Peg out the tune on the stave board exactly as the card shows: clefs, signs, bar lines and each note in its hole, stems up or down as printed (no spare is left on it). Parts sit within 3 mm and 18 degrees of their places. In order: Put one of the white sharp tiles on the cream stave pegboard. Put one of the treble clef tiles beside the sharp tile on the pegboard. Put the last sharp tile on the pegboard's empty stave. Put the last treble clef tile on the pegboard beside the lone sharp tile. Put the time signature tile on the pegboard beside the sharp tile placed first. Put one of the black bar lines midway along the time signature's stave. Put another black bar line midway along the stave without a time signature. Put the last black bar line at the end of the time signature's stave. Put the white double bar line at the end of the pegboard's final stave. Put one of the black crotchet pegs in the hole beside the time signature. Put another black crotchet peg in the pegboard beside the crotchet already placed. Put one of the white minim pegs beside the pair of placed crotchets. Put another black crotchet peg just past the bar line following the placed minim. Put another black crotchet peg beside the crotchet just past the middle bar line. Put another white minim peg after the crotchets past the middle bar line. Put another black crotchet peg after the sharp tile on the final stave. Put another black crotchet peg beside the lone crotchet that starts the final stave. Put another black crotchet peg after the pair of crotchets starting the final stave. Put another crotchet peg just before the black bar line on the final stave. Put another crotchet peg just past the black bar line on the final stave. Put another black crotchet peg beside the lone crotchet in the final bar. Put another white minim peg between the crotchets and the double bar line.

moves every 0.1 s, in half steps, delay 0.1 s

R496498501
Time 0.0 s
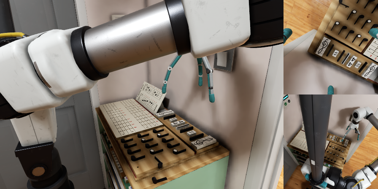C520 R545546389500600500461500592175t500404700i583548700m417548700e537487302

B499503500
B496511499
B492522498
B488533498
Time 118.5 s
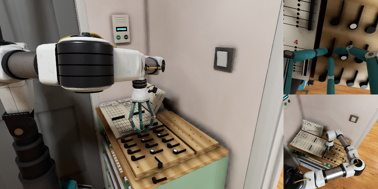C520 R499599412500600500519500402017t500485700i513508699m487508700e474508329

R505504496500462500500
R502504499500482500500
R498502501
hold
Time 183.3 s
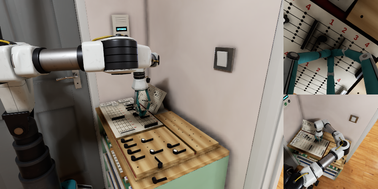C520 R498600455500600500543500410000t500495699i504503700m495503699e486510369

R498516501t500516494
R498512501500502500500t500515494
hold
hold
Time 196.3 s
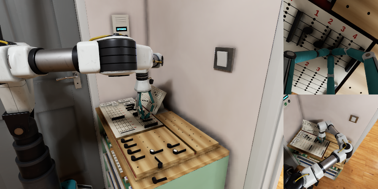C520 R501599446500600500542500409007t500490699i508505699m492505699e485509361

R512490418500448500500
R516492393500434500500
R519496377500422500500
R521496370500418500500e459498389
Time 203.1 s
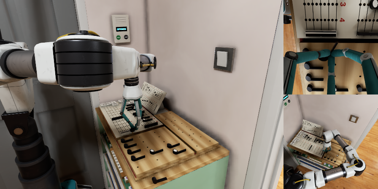C520 R489596417500600499599500487000t500493699i504504699m496504699e474508329

R431498624500552500500e543498612
R428498622500552500500e537498614
R430498622502552499500e531498619
R430498622502554499500
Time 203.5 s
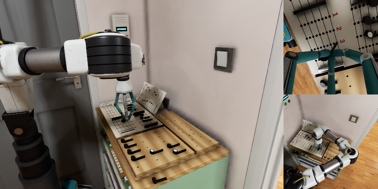C520 R477596438500600499590500457000t500493699i504504699m496504699e482507349

R431498624502554499500
R431498624500552500500
R431498624500552500500
R430500622500552500500
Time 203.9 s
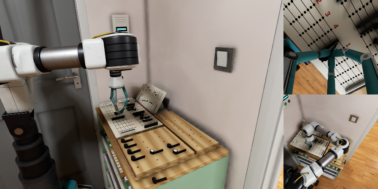C520 R466596458499600499573500432000t500493699i504504699m496504699e486508371

R432502617502550499500
R437504606502546499500e482504612
R449508585502536499500
R462510562502528499500
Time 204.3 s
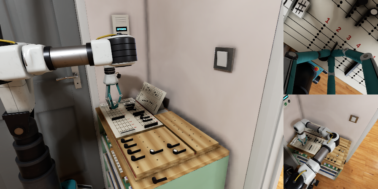C520 R455597478499600499551500414000t500493699i504504699m496504699e484509393

R478514535
R489514518500508500500
R496512506
R497508503
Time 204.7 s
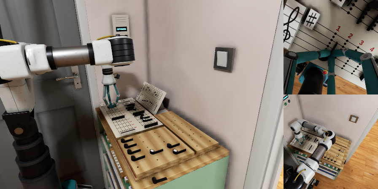C520 R452599484499600499542500409000t500493699i504504699m496504699e482510402

R498504501502500499500
hold
hold
hold
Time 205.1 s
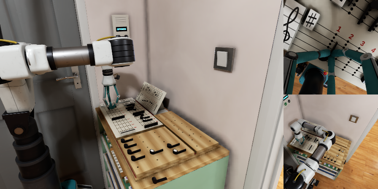C520 R452600484499600500542500409000t500493699i504504699m496504699e482511402

hold
R500500500
R500504500
R500508500497502499500
R498512501
R496514501
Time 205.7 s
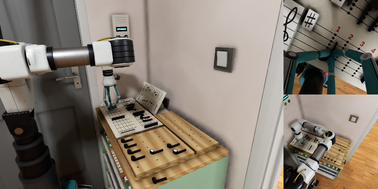C520 R452601484499600499542500409000t500493699i504504699m496504699e482511402

R496510501500500500500
hold
hold
hold
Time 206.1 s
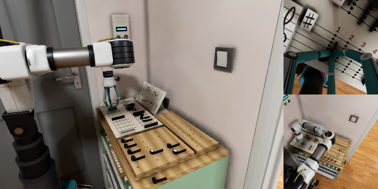C520 R452603484499600499541500409000t500493699i504504699m496504699e482512403

Rt500508497i491494496m509494496
Rt500499500i499500500m500500501
Ri501500500m499500500
Rt500498500i501500500m498500500
Rt500498500i502500500m498500499
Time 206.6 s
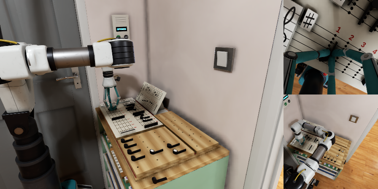C520 R452603484499600499541500409003t500492699i505505700m495505700e482512403

Rt500498500i502501500m498501500
R496498501t500497500i503502500m497501500
hold
Ri501501500
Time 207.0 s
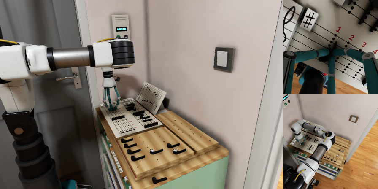C520 R452603484499600499541500409008t500489699i508506700m493506699e482512403

hold
R498492501
R498484501
R498476501
R498474501
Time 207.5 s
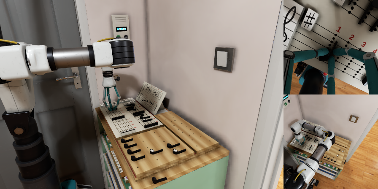C520 R452602484499600499541500409011t500487699i509507700m491507700e482512403

R494478502t500504500i496496500m504496500
R487486505
R479492505i496496500m504497500
R475496507t500504501i496497500m504497500
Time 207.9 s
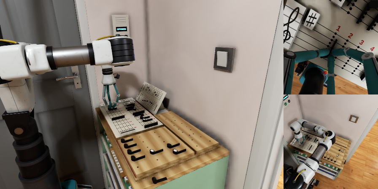C520 R451599484499600499541500409004t500490699i506504700m494504700e482510403

R477498506501500497500
R484502503t500505500
R491506503t500505498i493496497m507497497
R496512501500502500500t500506497i491495496m509496496
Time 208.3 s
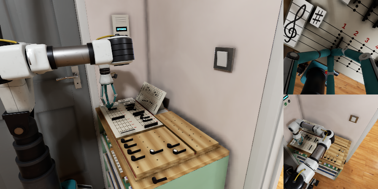C520 R448598485500600500541500409000t500493700i505503701m495502701e481510405

R496516501500504500500
R498522501500506500500t500505498m508496497
R498524501
R498522501498504501500
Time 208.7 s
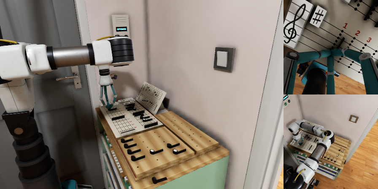C520 R447600485500600500540500408000t500494699i505502700m495502700e481511405

R498518501
Ri493496498
Rt500507498i489494497m511494497
Rt500513495i483490493m518490493
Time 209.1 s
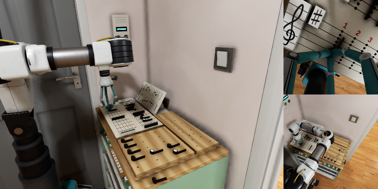C520 R447601485500600500538500407000t500494699i504502699m495502699e481511405

Rt500516493i478488490m522488490
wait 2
R496512501t500515494
R496508499i479488491
R496500499t500509497i486492494m514492494
R496492499t500499499i498499498m502499498
R497484497t500492501i507504500m493504500
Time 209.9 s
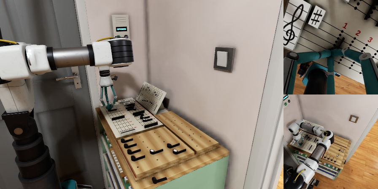C520 R447601485500600499538499407000t500495699i504502699m496502699e481511405

R501478491t500497501i503502500m497502500
R508478474t500493501i507504501m493504501
R517484452m495503500
R531490424m496503500
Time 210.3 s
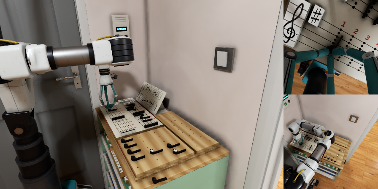C520 R448599484500600499538499408008t500489700i509505699m491505699e481510403

R538494402500498500500
R545496387
R547498378e513490366
R548498375
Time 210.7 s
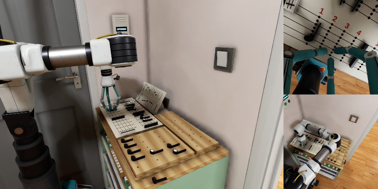C520 R454598469500600500539500408016t500485700i512507700m487507699e485509387

R548498375
R548496377500498500500
R548498375
R548498375e468496359
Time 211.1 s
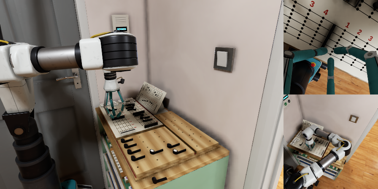C520 R463597447500600500539500408016t500485700i512507700m487507699e485507363

R548498375497498499500
R548498377
R547500378
R544504383
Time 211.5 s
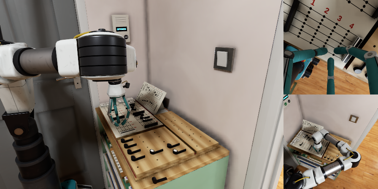C520 R472597426500600500540500408016t500485700i512507700m487507699e479507339

R540506395498498501500
R531506419
R523506443e465502449
R510506469
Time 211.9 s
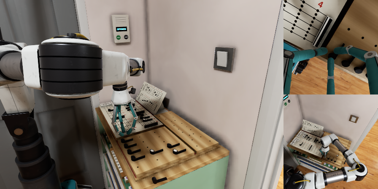C520 R479598407500600500541500409016t500485700i512507700m487507699e469509321

hold
R499502496
hold
hold
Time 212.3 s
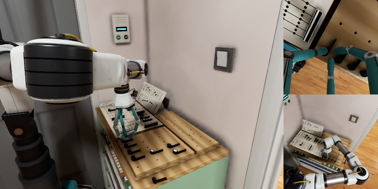C520 R481600403500600500541500409016t500485700i512507700m487507699e467509318

hold
R499506503
R499514503
R498522501
R498524501
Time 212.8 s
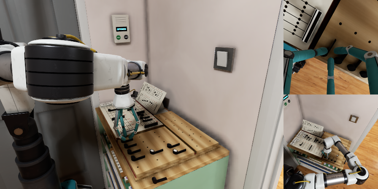C520 R481601403500600499541500409016t500485700i512507700m487507699e467509318

R498520501
R499514503
hold
R498502501
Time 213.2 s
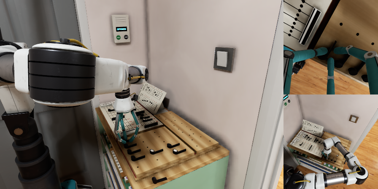C520 R481605403500600499541500409016t500485700i512507700m487507699e468511318

hold
Rt500505500i495497500m504498500
hold
Rt500505500m504498500
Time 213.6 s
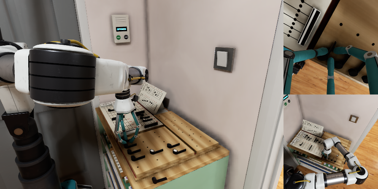C520 R482605403500600500541500409013t500488700i512506700m489507699e468511318

Rt500505500i494497499m504498500
Rt500501500m504498500
Ri494497499m504498500
Rm504497500
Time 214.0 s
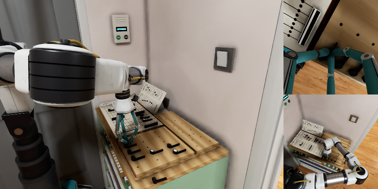C520 R481605403500600500541500409004t500491700i506505700m494504699e468511318

Rt500502499i499498499m501499499
Rt500508497i492495496m507495496
Rt500514495i485491493m514492493
Rt500517494i481488491m518489491
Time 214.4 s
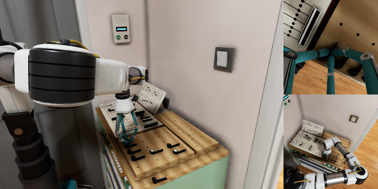C520 R481605403500600499541500409001t500491699i505504699m495503699e468511318

hold
R499496503t500515494
R499494503
R501486502
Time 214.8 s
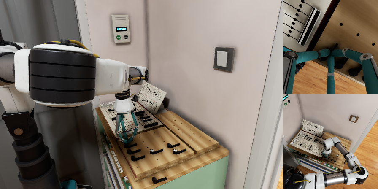C520 R481605403500600499541500409000t500492699i503504699m495503699e468511319

R501474502
R498464501
R498458501
R496464501
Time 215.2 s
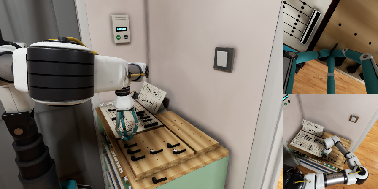C520 R482601403500600500541500409000t500492699i503504699m495503699e468510318

hold
hold
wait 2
R496496506
R494494513
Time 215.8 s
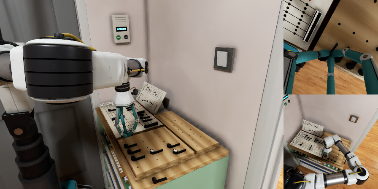C520 R482598403500600500541500409000t500492699i503504699m495503699e467508318

R488492532
R481492555e529492541
R472490584500498500500e544490572
R465490605500496500500e552490590
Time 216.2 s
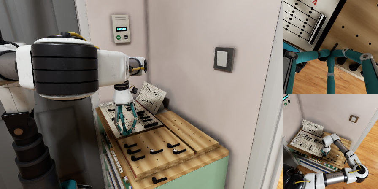C520 R480597407500600500541500409000t500492699i503504699m495503699e470508322

R459490620e554492608
R457494627502496499500e551496616
R456496630502496499500e545498622
R455498628502494499500e537500625
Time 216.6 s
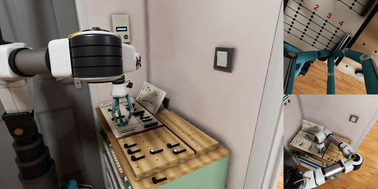C520 R474596426500600499543500410000t500492699i503504699m495503699e479506340

R455498628
R457498627502496499500
R457498627502496499500
R457498627502496499500
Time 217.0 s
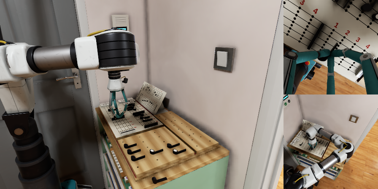C520 R467596448500600500545500411000t500492699i503504699m495503699e485506363

R459500620502496499500
R463502612502496499500
R469508589
R476512565e491508560
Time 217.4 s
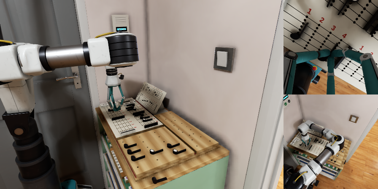C520 R461596469500600500548500412000t500492699i503504699m495503699e485508385

R485514537502498499500
R491514518
R496512506
R496508501
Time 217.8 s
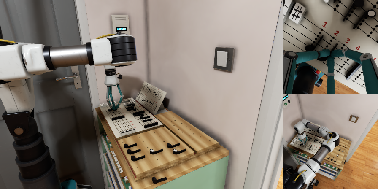C520 R458598477500600501549500413000t500492699i503504699m495503699e484509394

R498504501
R498500501500500500500
hold
hold
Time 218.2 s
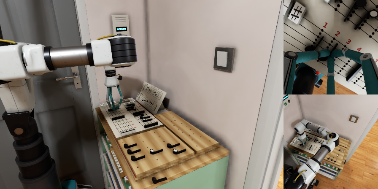C520 R458600478500600501549501413000t500492699i503504699m495503699e484510394

R498500501
R498502501
R498506501
R498508501
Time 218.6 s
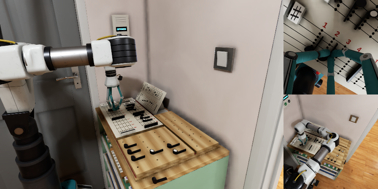C520 R458600477500600501549501413000t500492699i503504699m495503699e484510394

R496510501
R496512501
R496510501
hold
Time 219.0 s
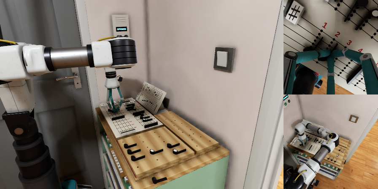C520 R458602477500600501549501413000t500493699i503504699m495503699e484511394

hold
hold
Rt500507497i491494496m509495496
Rt500499500i500499500m500500501
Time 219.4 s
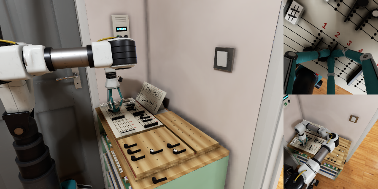C520 R458603478500600501549501413000t500493699i503504699m495503699e484511394

Ri501500500m499500500
Rt500499500i501500500m499500500
Rt500498500i501501500m498501499
Rt500497500i502501500
Ri503501500m497501500
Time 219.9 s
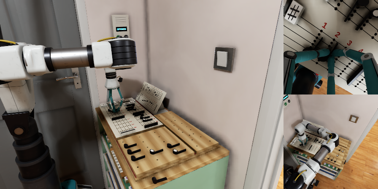C520 R458603477500600501549501413004t500490699i505506700m493505699e484511394

Rt500499500m498501500
R498492501t500501500i501500500m499500500
R498482501
R498474501
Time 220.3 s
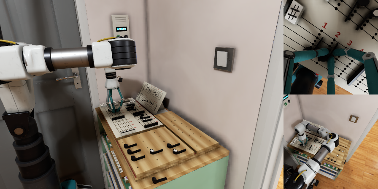C520 R458603477500600501549501413009t500488699i508507700m491506699e484511394

R496472501i502500500m499500500
R492476503t500503501i496496500m503498501
R487486505i496496500
R479494505498500501500t500504501
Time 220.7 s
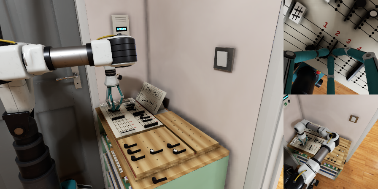C520 R457599478500600501549501413008t500490699i508506700m491505699e484509394

R475498507t500505500i496497500m504497500
R477500506t500502499i498499499m502499499
R482502504t500508497i490494496m510494496
R490506501t500506498i492495497m507496497
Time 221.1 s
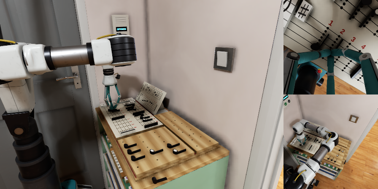C520 R454598478500600500549500413000t500494700i505503700m494503700e483509396

R494512502499502498500
R496516501499504498500
R496520501t500507497i490494496m509495496
R498526501498504501500t500513495i484490493m516491493
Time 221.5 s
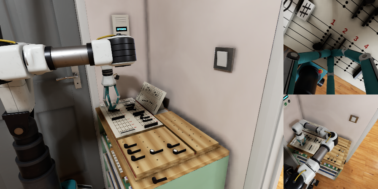C520 R453599479500600500548500412000t500494700i504503700m494503699e483509397

R498526501t500516493i480488490m521489490
R498522501m520489491
R497514499500502500500
hold
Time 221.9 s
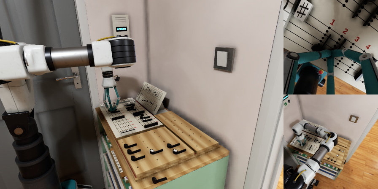C520 R453601479500600500546500411000t500496699i503503699m495502699e483511398

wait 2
R498510501
R498506501
R496498501t500509496i487492494m513493494
R497490499t500499499i499499498m502500498
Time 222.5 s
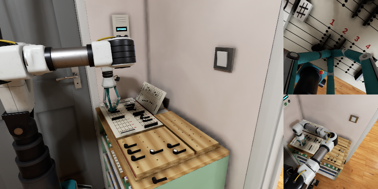C520 R453601479500600500546500411000t500496699i503503699m495502699e483511397

R497482497t500492500i508504500m494504500
R501476491t500496501i504502501m497502501
R508478474t500493501i508504501m493504501
R517484452
